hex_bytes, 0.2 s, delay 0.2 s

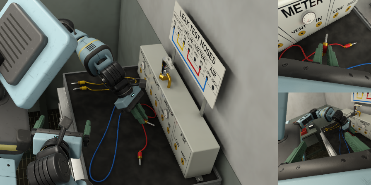R -131 729 663, 1 29 96, 100 5 -2, 110. L 103 990 945, 59 76 -29, -47 3 -88, 13. Camera 1072, 6 67 74, 100 -9 0

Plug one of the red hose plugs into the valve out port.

80080080080080080000077A71A7A991F7EC68CFFF
